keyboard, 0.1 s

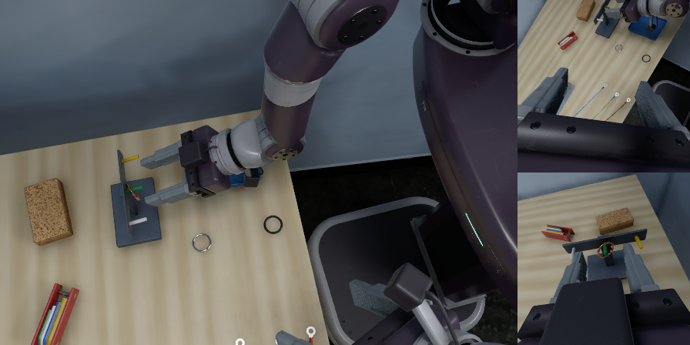R -175 746 278, -89 41 -17, -19 0 98, 54. L 64 527 45, -58 73 35, 77 36 53, 94. Camera 887, -1 93 36, 100 1 0

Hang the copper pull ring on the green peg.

R> d11 r11 w2 i1 l4
